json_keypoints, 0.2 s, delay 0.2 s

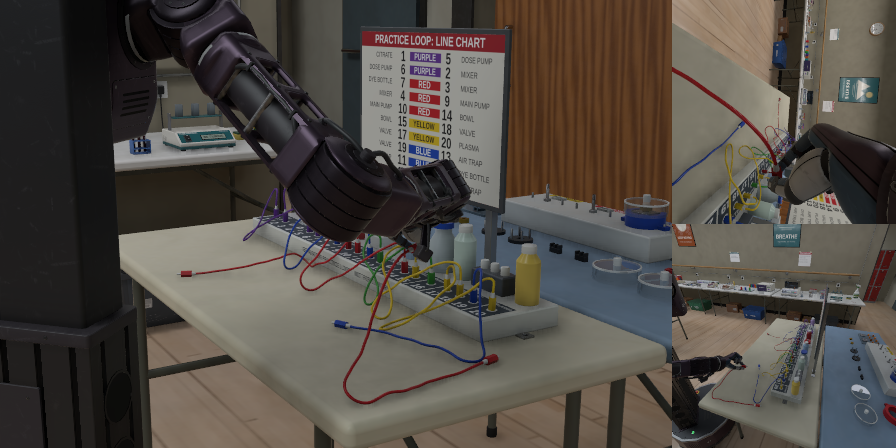R 338 -380 187, 73 -16 -67, 30 95 9, 3, tips 14 27 104, 14 48 105, 5 38 53, -9 36 47, -18 35 43. Base. Camera -969 -651 526, 93 28 -22, 29 -96 0
{"arm": {"points": [251.0, -360.3, 266.5, 335.0, -390.6, 185.5, 341.7, -369.0, 187.7], "thumb": [14.0, 27.5, 104.1], "index": [13.7, 47.6, 105.3], "middle": [5.3, 37.9, 53.0], "ring": [-8.6, 36.4, 47.0], "little": [-18.3, 34.8, 42.9]}, "base": [0.0, 0.0, 0.000]}

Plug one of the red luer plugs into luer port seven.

{"arm": {"points": [250.2, -360.9, 266.6, 334.6, -389.8, 185.7, 340.5, -370.8, 187.6], "thumb": [14.7, 35.5, 102.0], "index": [14.9, 40.4, 103.0], "middle": [5.3, 37.4, 53.6], "ring": [-9.1, 35.8, 46.4], "little": [-17.8, 34.3, 43.2]}, "base": [8.5, 8.6, 0.000]}
